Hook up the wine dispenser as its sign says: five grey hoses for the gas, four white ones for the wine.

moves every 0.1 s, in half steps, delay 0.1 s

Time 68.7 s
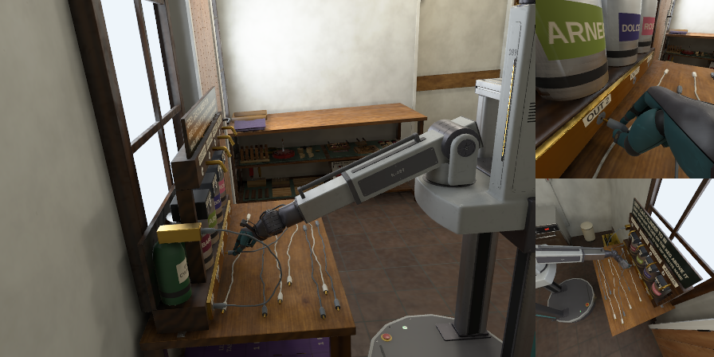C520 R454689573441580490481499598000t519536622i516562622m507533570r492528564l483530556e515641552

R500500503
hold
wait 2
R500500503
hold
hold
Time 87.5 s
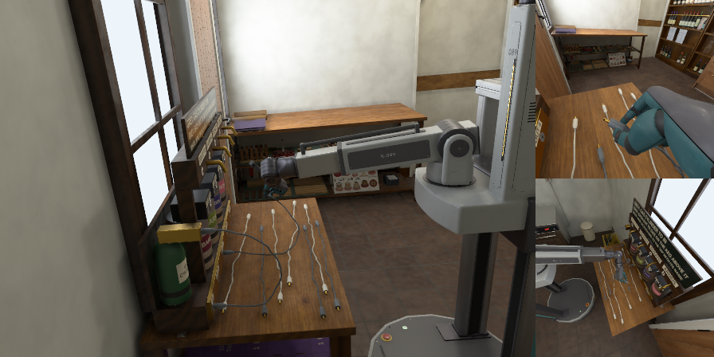C520 R486655622458585532564503577000t518537622i516563622m507532570r492529564l483531556e516611580

R471456424496464501500t502515494i503484496
R471454424496464501500t502517493i503482495
R471454424497464500500
R468454424497464500500
R470454426497464500500
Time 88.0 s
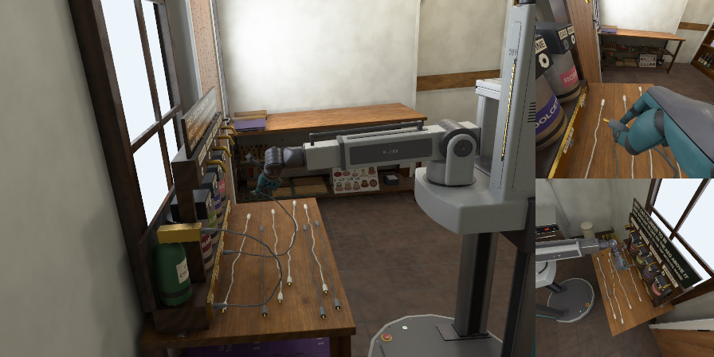C520 R478642599450585513534505594000t519537622i516562622m507532570r492529564l483531556e522599566

R470454426496464501500
R468454424496464501500
R467458428496464498500
R462460435496468498500
R452472454497478500500
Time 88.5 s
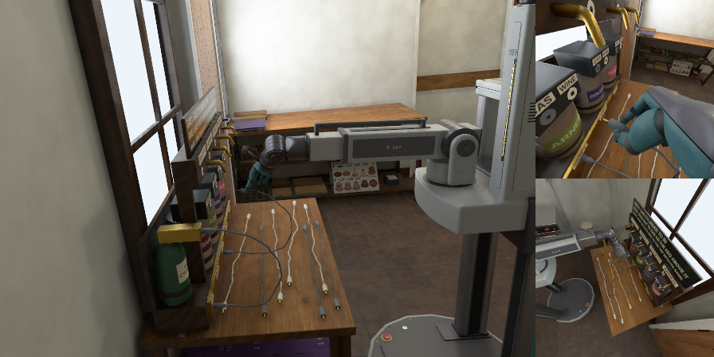C520 R470629578449586493501508600000t519537622i516562622m507532570r492529564l483531556e523587555

R448486477498488501500
R449494494t502515494i502486496
R457498500500498500500t501509496i500492498
R476500503t501507497i500494499
hold
